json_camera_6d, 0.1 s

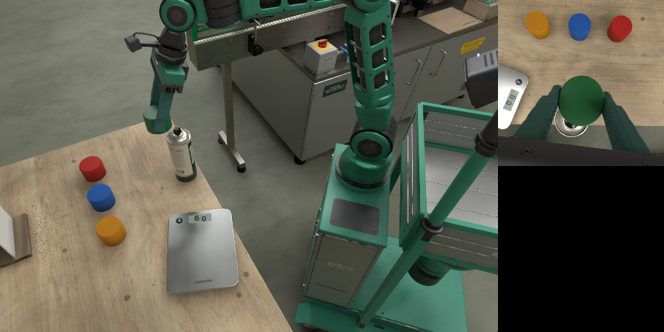R -231 -120 862, -33 71 62, -36 -70 62, 59. Camera 800, 0 -66 -75
{"arm": {"position": [-0.231, -0.120, 0.862], "rotation": [-0.872, 0.020, -0.489, -0.362, -0.699, 0.616], "gripper": 0.059}}

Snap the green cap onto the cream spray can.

{"arm": {"position": [-0.230, -0.118, 0.862], "rotation": [-0.873, 0.024, -0.488, -0.365, -0.696, 0.618], "gripper": 0.056}}
